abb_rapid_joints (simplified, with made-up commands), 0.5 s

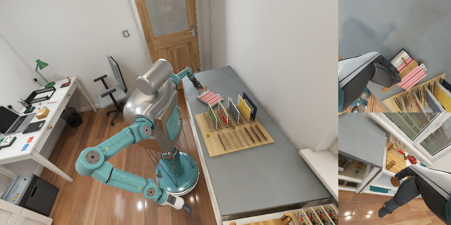R joints 29 120 -63 130 44 -14 61, 323 -467 163, 0 0 -100, 100 0 0, 96, tips 15 -12 123, 21 106 124, 4 106 125. L joints -37 34 70 75 95 -94 84, 167 607 93, 82 -55 -16, 12 -10 99, 0, tips 15 -39 124, 21 -54 125, 4 -54 125. Torso joints 328. Base. Camera 549 -661 1076, -40 61 -68, 91 37 -20
T_ROB_R: MoveAbsJ [29.4,120.5,-62.9,130.1,43.9,-13.9,60.6], v10, fine, tool0;
T_ROB_R: g_MoveTo 96.0;
T_ROB_R: Set_thumb [15.0,-12.0,123.1];
T_ROB_R: Set_index [21.2,105.6,124.3];
T_ROB_R: Set_middle [4.0,106.3,125.3];
T_ROB_L: MoveAbsJ [-36.7,34.2,69.5,75.3,95.0,-93.9,83.6], v10, fine, tool0;
T_ROB_L: g_MoveTo 0.0;
T_ROB_L: Set_thumb [15.2,-39.0,124.2];
T_ROB_L: Set_index [20.6,-54.0,125.3];
T_ROB_L: Set_middle [4.3,-53.9,125.5];
Set_torso [328.4];
Set_base [0.0,0.0,0.0];

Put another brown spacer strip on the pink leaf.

T_ROB_L: MoveAbsJ [-35.9,34.0,68.5,74.1,94.5,-93.3,81.8], v20, fine, tool0;
T_ROB_L: Set_thumb [16.3,-45.9,121.8];
T_ROB_L: Set_index [20.3,-48.4,123.3];
T_ROB_L: Set_middle [4.4,-50.9,124.1];
Set_base [0.1,-0.1,0.0];
